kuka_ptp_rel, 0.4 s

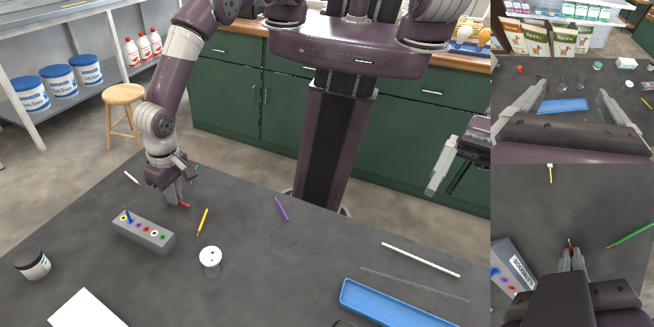R joints 7 83 -1 56 2 42 85, 582 -245 12, -1 2 -100, -100 5 1, 7. L joints 25 9 62 82 -52 -41 -158, 561 294 249, 85 -17 -49, -22 -98 -4, 94. Torso joints 839. Camera 941 133 542, -68 -34 -65, -46 89 1

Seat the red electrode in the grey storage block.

R: PTP_REL {A1 1.44, A2 -0.80, A3 0.72, A4 0.81, A5 5.21, A6 -1.49, A7 11.24}
R: GRIP(8.4)
